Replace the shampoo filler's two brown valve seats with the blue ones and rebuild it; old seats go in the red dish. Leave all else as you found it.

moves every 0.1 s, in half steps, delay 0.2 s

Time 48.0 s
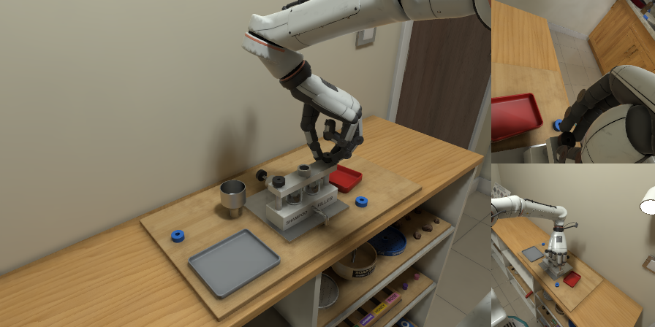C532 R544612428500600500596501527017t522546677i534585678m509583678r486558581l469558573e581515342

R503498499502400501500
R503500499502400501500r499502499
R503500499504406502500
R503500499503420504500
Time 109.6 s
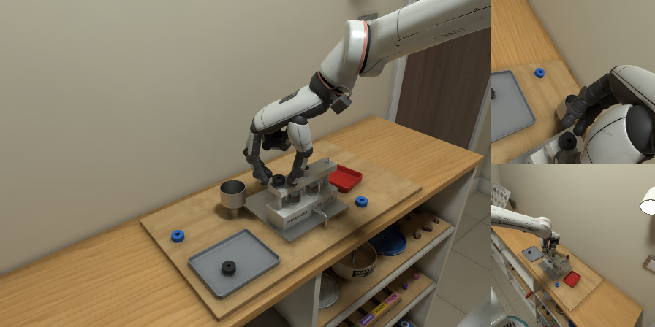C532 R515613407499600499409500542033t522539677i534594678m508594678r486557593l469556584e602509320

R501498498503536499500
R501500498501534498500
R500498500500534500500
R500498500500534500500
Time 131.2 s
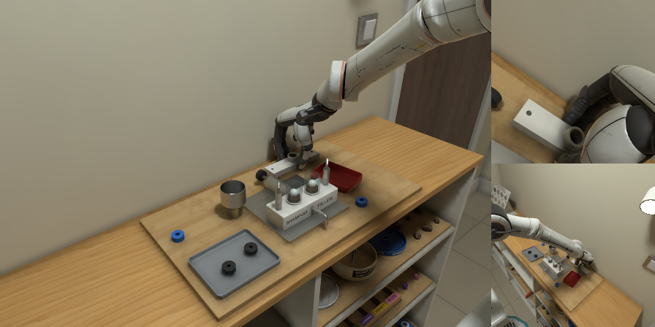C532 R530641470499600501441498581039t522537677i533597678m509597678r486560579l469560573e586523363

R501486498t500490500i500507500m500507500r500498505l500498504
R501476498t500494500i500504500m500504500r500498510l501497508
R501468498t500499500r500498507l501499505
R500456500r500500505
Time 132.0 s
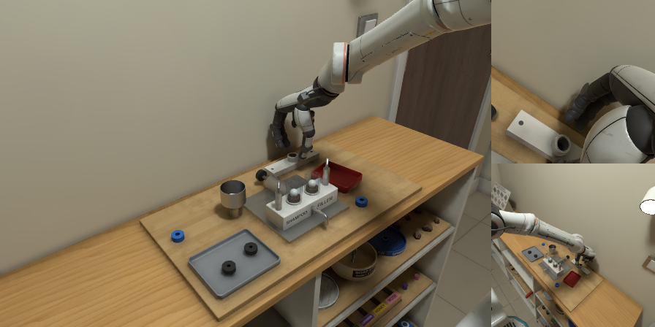C532 R530626466499600502441498580054t521529677i533604678m509604678r486558592l469556582e588519356

R509454426l501500502
R510460420
R511464418l501499501
R511468413
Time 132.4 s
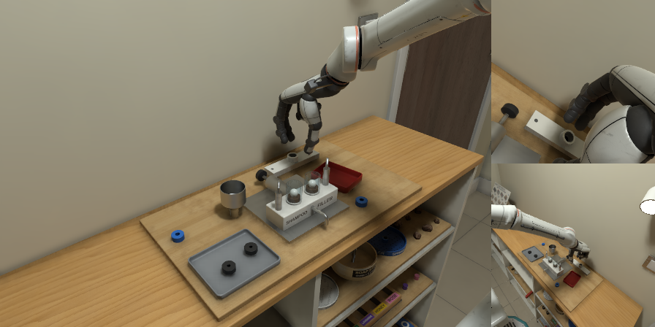C532 R532617450499600503441497580054t521529677i533604678m509604678r486557593l470556584e594512341

R511474413
R510482411
R511488413
R510502429
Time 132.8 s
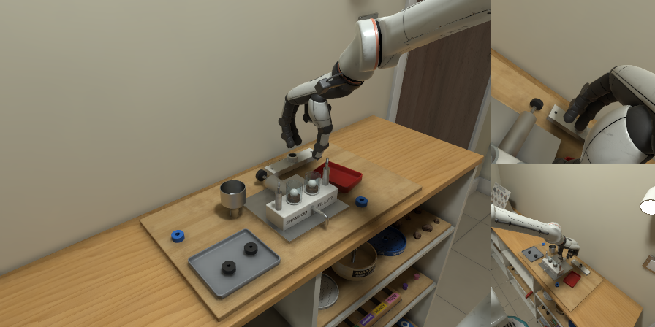C532 R534612431499600503441497581054t521529677i533604678m509604678r486557594l470555584e601509323

R508516446
R503524468
R502520488
R502512496
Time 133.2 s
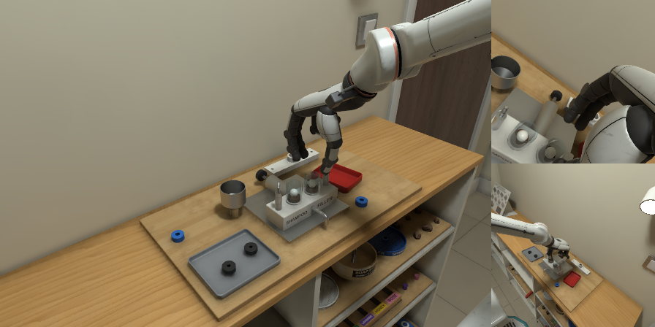C532 R535615421499600502441498580054t521529677i533604678m509604678r486557594l470555584e606509315

hold
hold
hold
R500518500t500505500i500495500m500495500
R500538500
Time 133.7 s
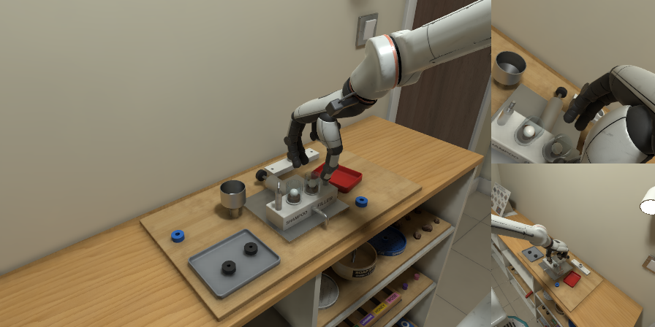C532 R535616421499600502441498580054t521529677i533604678m509604678r486557594l470555584e605509315

R501542498t500505500i500495500m500495500
R503530499t500504500i500495500m500495500
R503518499t500504500i500495500m500495500
R500510500t500504500i500495500m500495500
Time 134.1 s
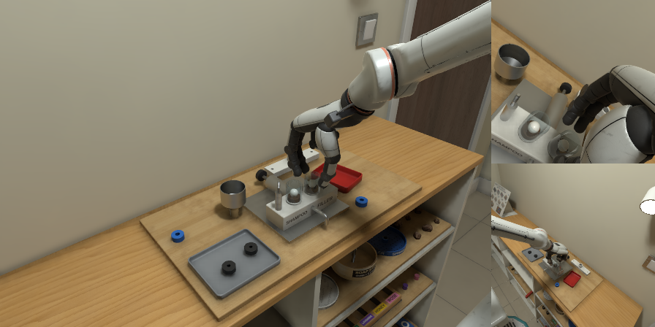C532 R534623421499600501440499580043t522534677i533599678m509599678r486557594l470555584e603509319

Rt500504500i500495500m500494500
Rt500504500i500495500m500495500
Rt500505500i500495500m500494500
Rt499500500i500495500m500500499
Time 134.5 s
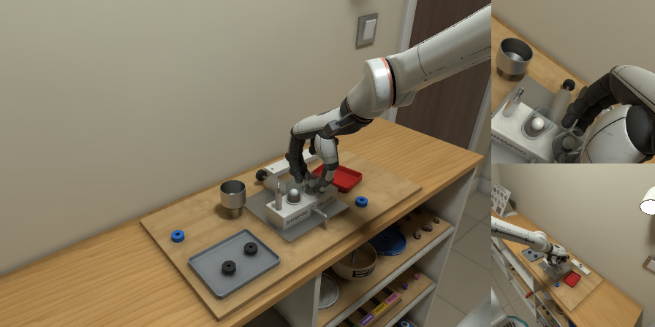C532 R534625421499600501441498580031t522539677i533591678m509591678r486557594l470555584e603509320

Ri500495500m500500499
Ri500495500
Rt500506499i500500499m500497500
Rt501511498i500499499m500495499r500501496l500501497
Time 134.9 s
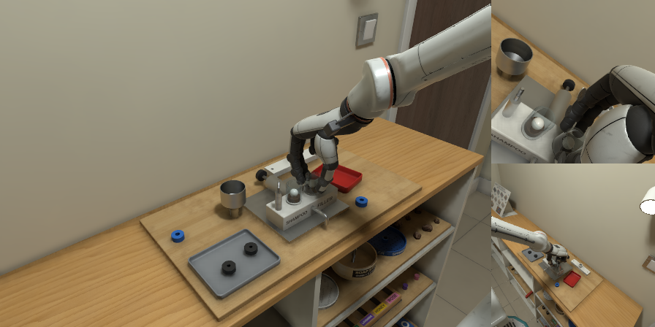C532 R534625421499600502441498580030t521538677i534587678m509591678r486557594l470555584e603509319

Rt501508498i500500499m500497499r500500496l501500496
Rt501506499r500500496l501501496
Ri499498500m500496499r500500496l501501496
R503496499l500501497
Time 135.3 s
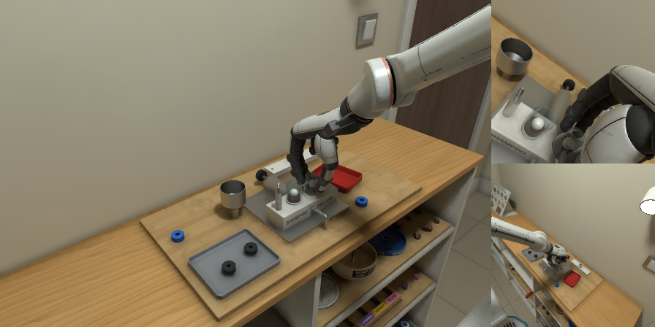C532 R534625421499600502441498580028t522540677i534587678m509591678r486557590l470556581e603509319

R503492499r500501497
R500486500
R500480500
R500474500
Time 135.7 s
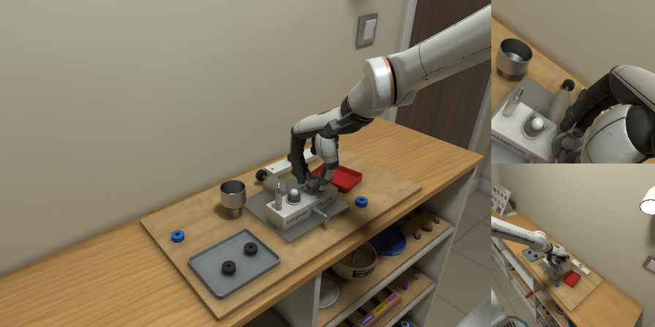C532 R535624421499600502441498580028t522540677i533587678m509591679r486558586l470557578e603509319

R502468501i500498499r499501499l500501499
R503464499
R503462499
R503454504
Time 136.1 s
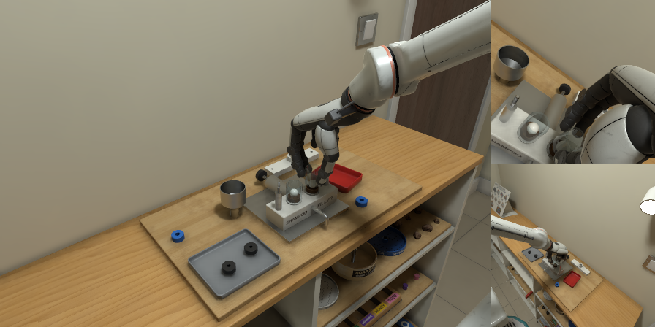C532 R535617421499600502441498580028t522540677i534587678m509590678r486558585l469558577e605509316

R508446511
R522446527
R537456546
R548484559m499496498r500501499l501500499
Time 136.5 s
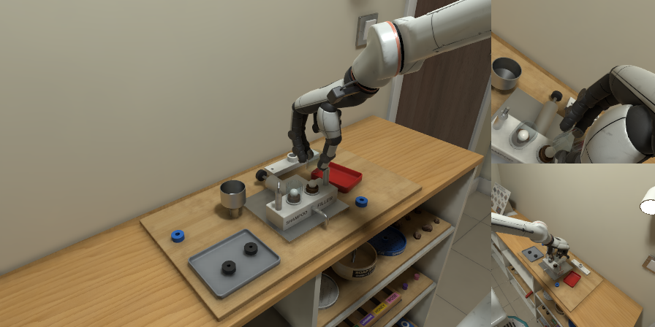C532 R536608423499600502441498580028t522540677i534587678m509590678r485558585l469558577e606509313

R551512562t500507498m499495498r500501498
R550532564l501500498
R549542561i499498499r500501498
R547546558r500501498l500501498
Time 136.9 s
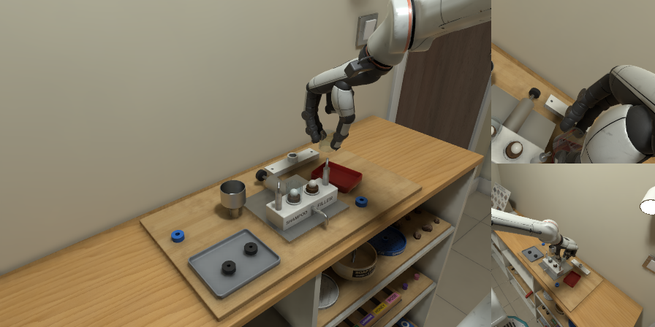C532 R546606436499600501440499580028t522540677i534587678m509590678r486559584l469558576e603509321

R548550556
R546552555
R543554552
R543556552
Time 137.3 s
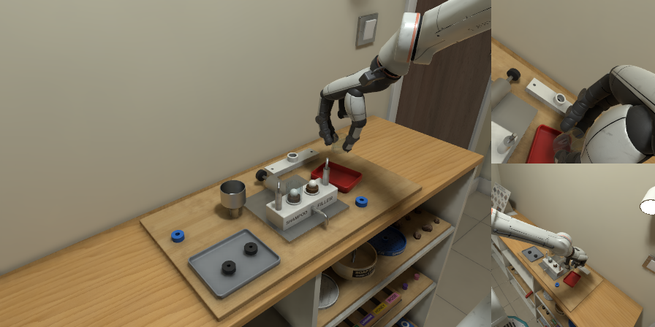C532 R557617449499600501440499580027t522540677i533587678m508590678r486560582l469559574e600510335

R540556550
R532548539
R526540529
R518528518
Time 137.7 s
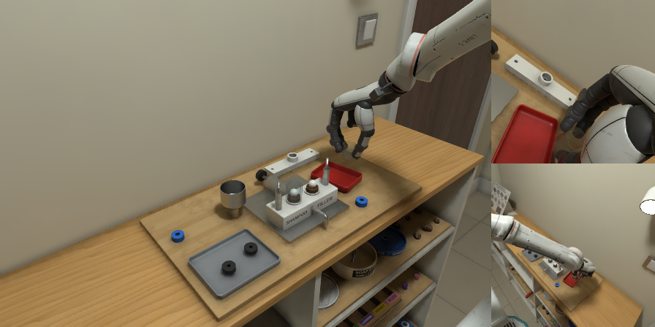C532 R566629460499600500440499580027t522540677i533587678m508590678r486560582l469559574e600514348

R509520509
R503516504
R500518500503500499500t500505499i500499500m500496498l501499501
R499516497r500500501
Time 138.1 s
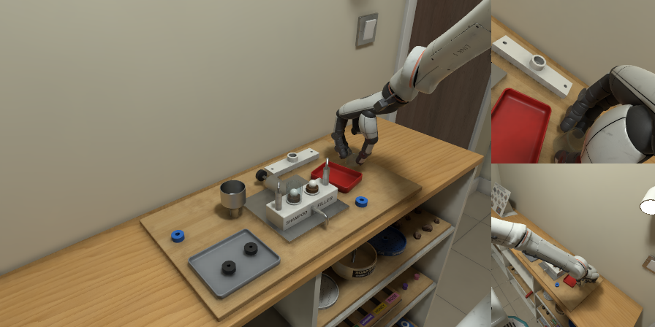C532 R569636464499600501440499580027t522540677i533587678m508590678r486560582l469559574e601516353

R499510497503500499500r500500502l501499502
R501504498i500498500
hold
hold
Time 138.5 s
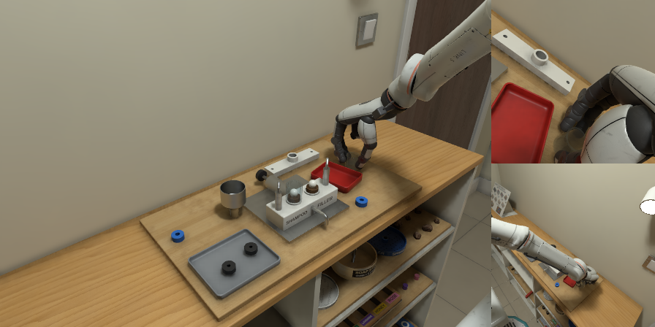C532 R569639464500600502440498580028t522540677i533587678m508590678r486560583l470558576e600516354

hold
hold
hold
R499500497
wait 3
R501500498500502500500t500503500i500499500m500498500
